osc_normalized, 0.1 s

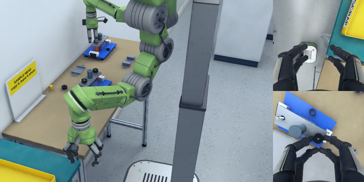R 508 -385 979, 0 0 -100, -42 91 0, 25, tips 18 -20 147, 18 21 147, -18 7 142, -18 -7 142. L 223 504 986, 0 0 -100, 100 6 0, 60, tips 18 38 147, 18 -38 147, -18 -38 147, -18 38 147. Base. Camera -123 1251 1836, 18 -80 -57, -97 -23 2

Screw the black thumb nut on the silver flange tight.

[-0.008, 0.018, 0.000, 0.000, 0.001, 0.271, 0.51, 0.000, -0.021, 0.000, 0.000, 0.021, -0.001, 0.000, 0.027, 0.006, 0.000, -0.027, 0.006, 0.000, 0.000, 0.000, 0.000, 0.000, 0.000, 0.04, 0.000, 0.000, 0.000, 0.000, 0.000, 0.000, 0.000, 0.000, 0.000, 0.000, 0.000, 0.000, 0.000, 0.000, 0.000]
